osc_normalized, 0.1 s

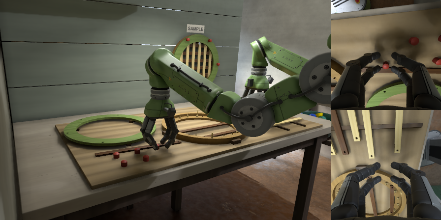R 462 -197 90, 0 0 -100, -97 26 0, 22, tips 18 -19 147, 18 19 146, -18 19 146, -18 -19 146. L 562 268 40, 0 0 -100, 37 93 0, 24, tips 19 20 147, 18 -20 147, -18 -20 147, -18 20 147. Base. Camera 28 810 350, 66 -70 -25, -72 -69 3

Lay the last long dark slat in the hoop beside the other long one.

[0.000, 0.000, 0.000, 0.000, 0.000, 0.000, 0.65, 0.000, 0.000, 0.000, 0.000, 0.000, 0.000, 0.000, 0.000, 0.000, 0.000, 0.000, 0.000, 0.001, -0.002, -0.017, 0.000, 0.000, 0.000, 0.62, 0.000, 0.000, 0.000, 0.000, 0.000, 0.000, 0.000, 0.000, 0.000, 0.000, 0.000, 0.000, 0.000, 0.000, 0.000]
